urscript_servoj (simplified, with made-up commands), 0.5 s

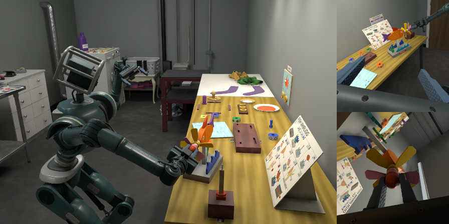R joints -58 139 16 67 56 78 87, 593 -263 177, 32 95 0, -84 28 47, 26. L joints -19 70 91 126 -47 83 -28, 253 327 341, 69 -67 -27, -71 -55 -44, 110. Torso joints 246. Base. Camera 642 -1354 709, -12 94 -32, 99 12 -3
right: servoj([-1.0059, 2.4261, 0.2879, 1.1662, 0.9718, 1.3537, 1.5257])
right: rq_move(194)
left: servoj([-0.3326, 1.2140, 1.5970, 2.1927, -0.8274, 1.4435, -0.4905])
left: rq_move(0)
set_torso([0.246])
set_base([0.000, 0.000, 0.0000])

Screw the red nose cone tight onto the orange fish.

right: servoj([-1.0118, 2.4114, 0.3200, 1.1637, 0.9391, 1.3400, 2.2562])
right: rq_move(168)
left: servoj([-0.3326, 1.2157, 1.5971, 2.1908, -0.8273, 1.4437, -0.4904])
set_base([0.000, 0.000, -0.0001])
